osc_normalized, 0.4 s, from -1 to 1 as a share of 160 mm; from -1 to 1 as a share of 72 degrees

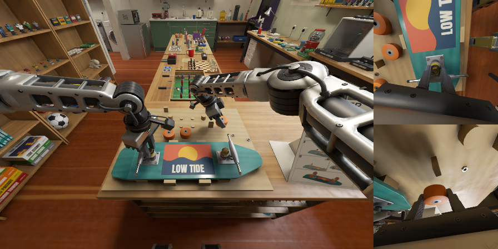R 546 -167 72, -6 -57 -82, 99 -11 0, 53. L 367 129 105, 0 0 -100, -94 34 0, 23. Base. Head 0 45. Camera 121 0 473, 71 0 -71, 0 -100 0

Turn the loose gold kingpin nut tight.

[0.000, 0.000, 0.000, 0.000, 0.000, 0.000, 0.22, 0.000, 0.000, 0.000, 0.001, 0.001, 0.696, 0.58, 0.000, 0.000, 0.000, 0.000, 0.000]
